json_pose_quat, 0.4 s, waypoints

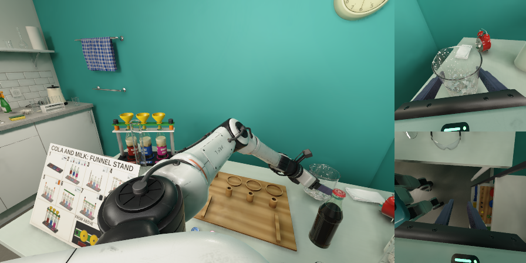R 377 -190 197, 12 17 -98, 81 -59 0, 42. L 711 548 69, 86 -4 -50, -5 -100 0, 102. Base. Head 80 23. Camera 86 91 551, 16 91 -39, 98 -17 0
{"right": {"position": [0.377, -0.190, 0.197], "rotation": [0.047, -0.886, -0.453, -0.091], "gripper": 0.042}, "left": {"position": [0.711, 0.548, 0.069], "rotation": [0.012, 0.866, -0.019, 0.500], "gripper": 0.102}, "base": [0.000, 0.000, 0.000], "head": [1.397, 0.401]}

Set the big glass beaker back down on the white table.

{"left": {"position": [0.711, 0.549, 0.053], "gripper": 0.092}, "head": [1.395, 0.402]}
